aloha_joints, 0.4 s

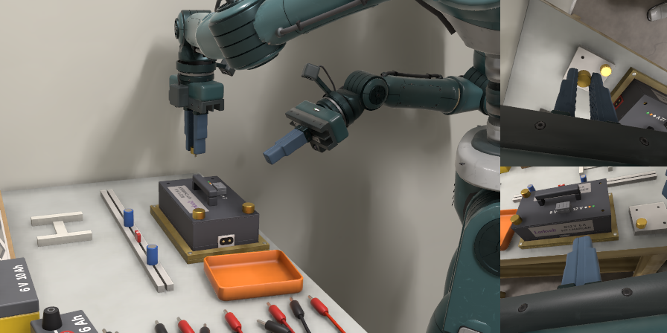R joints -1 25 -47 118 13 -36 3, 362 29 99, 56 68 -47, 78 -63 1, 0. L joints 63 4 -77 60 -118 85 112, 521 -1 88, 0 -1 -100, -85 52 -1, 16. Torso joints 508. Base. Camera -40 1138 451, 35 -89 -30, -93 -38 3
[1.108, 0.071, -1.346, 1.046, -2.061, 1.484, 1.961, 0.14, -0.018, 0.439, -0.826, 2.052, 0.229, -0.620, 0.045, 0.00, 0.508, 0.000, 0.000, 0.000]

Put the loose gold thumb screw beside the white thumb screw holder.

[1.092, 0.041, -1.389, 0.966, -2.052, 1.417, 1.689, 0.08, -0.017, 0.440, -0.826, 2.052, 0.230, -0.619, 0.045, 0.00, 0.508, 0.000, 0.000, 0.000]
